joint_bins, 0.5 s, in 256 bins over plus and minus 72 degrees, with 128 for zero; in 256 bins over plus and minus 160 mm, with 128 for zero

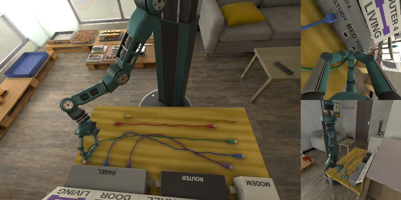R joints 20 35 58 48 -99 -4, 659 -21 49, 73 44 -52, 67 -61 42, 5, tips 0 -14 152, 1 1 149, -14 8 152. Torso joints 568. Base. Camera 574 367 684, -42 -39 -82, -57 82 -10

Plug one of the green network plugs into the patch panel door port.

127 131 122 126 132 126 1 128 128 128 128 128 128 128 127 128 128 128 128 128
